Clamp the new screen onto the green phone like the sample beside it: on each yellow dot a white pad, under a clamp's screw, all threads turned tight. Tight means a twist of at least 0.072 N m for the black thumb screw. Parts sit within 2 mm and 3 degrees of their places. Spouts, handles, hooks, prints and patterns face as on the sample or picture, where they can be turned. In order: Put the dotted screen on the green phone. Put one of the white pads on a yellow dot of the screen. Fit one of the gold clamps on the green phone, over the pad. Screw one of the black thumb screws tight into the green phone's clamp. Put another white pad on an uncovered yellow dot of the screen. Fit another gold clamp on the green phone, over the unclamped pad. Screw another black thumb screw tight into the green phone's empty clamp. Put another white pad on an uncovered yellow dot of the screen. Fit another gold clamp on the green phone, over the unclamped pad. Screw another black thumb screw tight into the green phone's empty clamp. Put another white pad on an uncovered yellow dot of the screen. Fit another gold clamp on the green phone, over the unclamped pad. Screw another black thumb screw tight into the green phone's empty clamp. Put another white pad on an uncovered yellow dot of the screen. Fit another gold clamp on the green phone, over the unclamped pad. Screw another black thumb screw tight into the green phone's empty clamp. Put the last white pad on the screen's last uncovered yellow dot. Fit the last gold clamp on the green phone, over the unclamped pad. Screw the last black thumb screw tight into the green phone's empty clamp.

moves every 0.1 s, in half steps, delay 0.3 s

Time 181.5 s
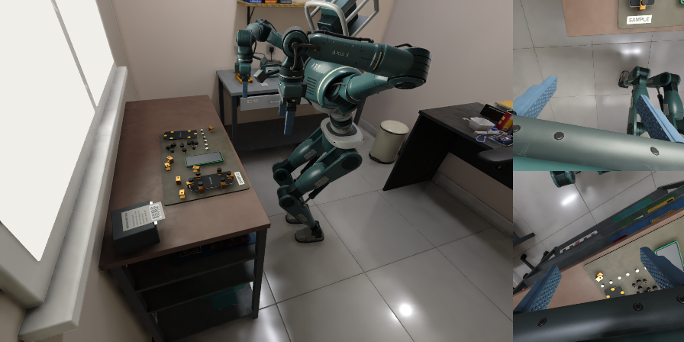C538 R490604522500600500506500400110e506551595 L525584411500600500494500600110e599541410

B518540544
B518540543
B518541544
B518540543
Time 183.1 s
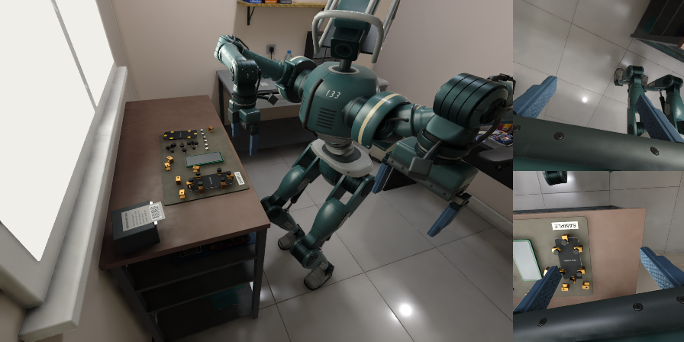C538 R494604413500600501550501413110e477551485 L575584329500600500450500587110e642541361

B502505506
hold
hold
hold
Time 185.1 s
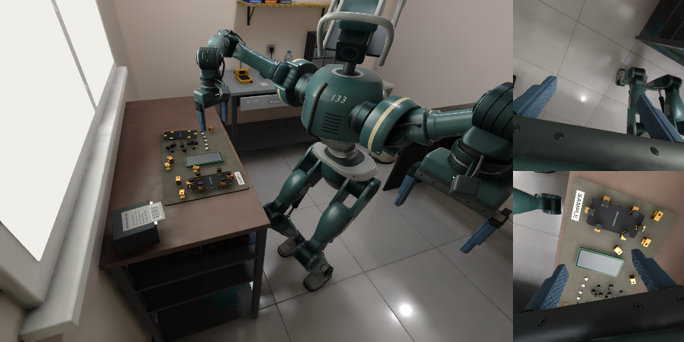C538 R465604448501600500429501430088e472553522 L582584322500600500446500584110e647541357

R421540603500590500500e522534562
R424568600502588501500e520538552
R422588599502588501500e517542545
R422600602500588500500
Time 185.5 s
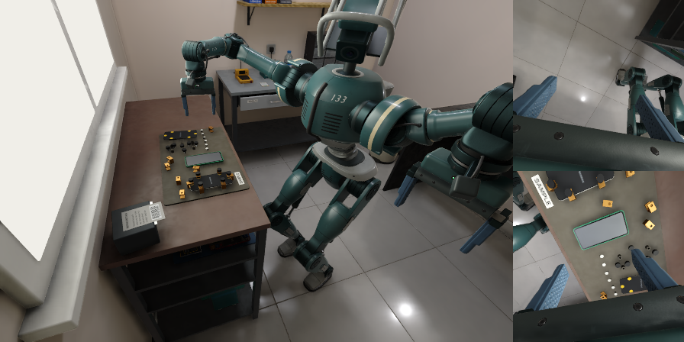C538 R449606470501600500401501488088e477559539 L582584322500600500446500584110e647541357

R421604603500588500500
R422604602500588500500
R423602597500588500500
R431594588502578501500
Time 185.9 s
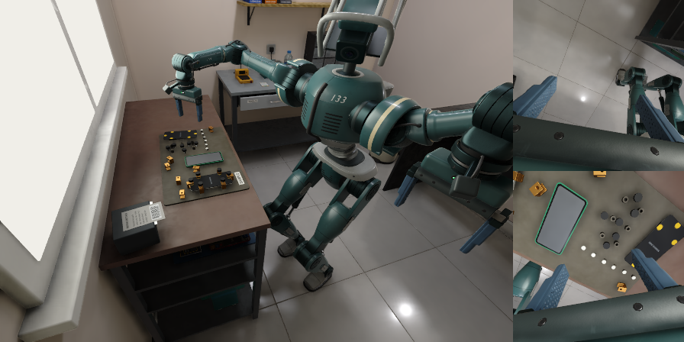C538 R433623492501600500414501551088e481568549 L582584322500600500446500584110e647541357

R441584573500564503500
R461558545500542503500
R479530522499522502500
R492510504499508502500
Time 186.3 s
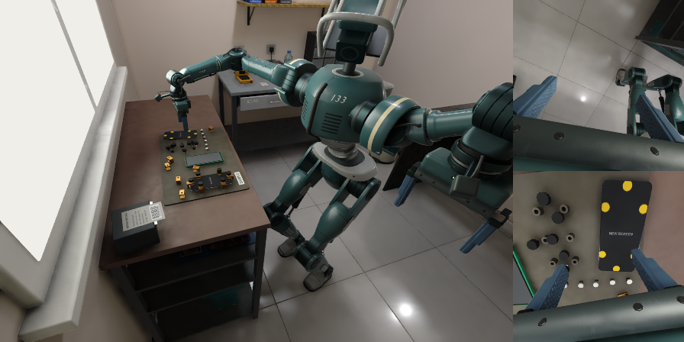C538 R418644513501600500460500592088e481575551 L582584322500600500446500584110e647541357

R496502499
hold
hold
R498506496
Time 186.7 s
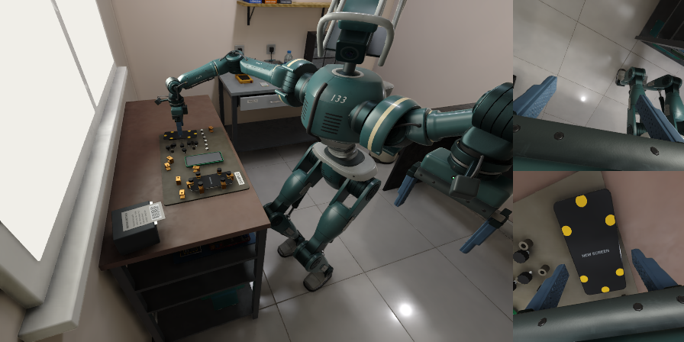C538 R413653520500600500481500598088e479577549 L582584322500600500446500584110e647541357

R497512495501498498500
R497520495
R495522496
R497520497
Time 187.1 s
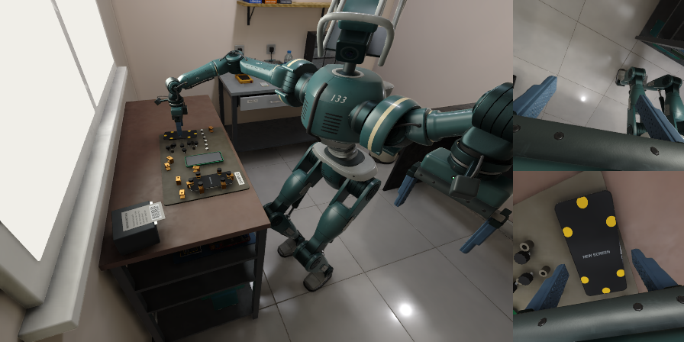C538 R413653520500600500481500598088e479577548 L582584322500600500446500584110e647541357

R498516499
R500510500
R500506500
hold
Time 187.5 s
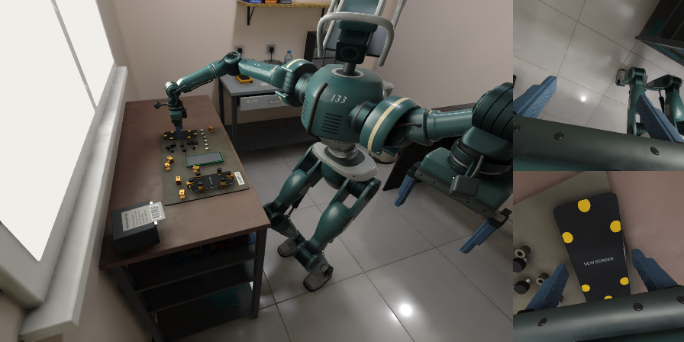C538 R412657519501600501480500598088e477578546 L582584322500600500446500584110e647541357

hold
R500500500500500500479
hold
hold
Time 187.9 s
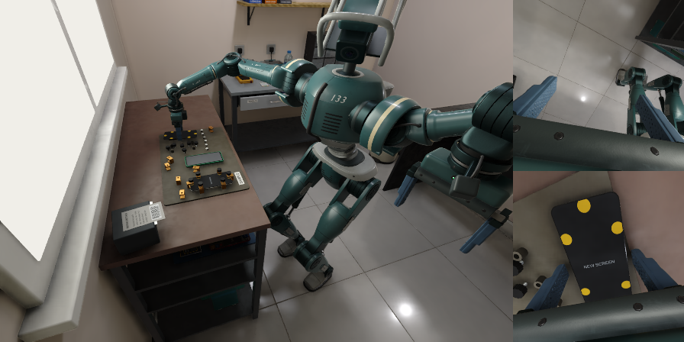C538 R412659519501600501480500598088e477579546 L582584322500600500446500584110e647541357

hold
hold
hold
R500500500500500500491
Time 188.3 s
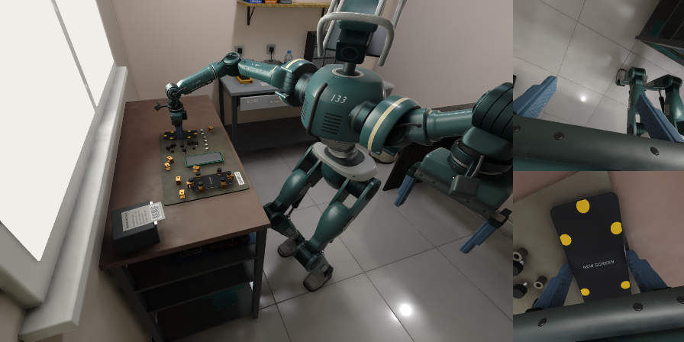C538 R412659519501600500480500598074e477579546 L582584322500600500446500584110e647541357

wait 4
R504488495
R512478489
R531472468500498500500
R549472447500494500500
R564482428500492500500
R574494416500494500500
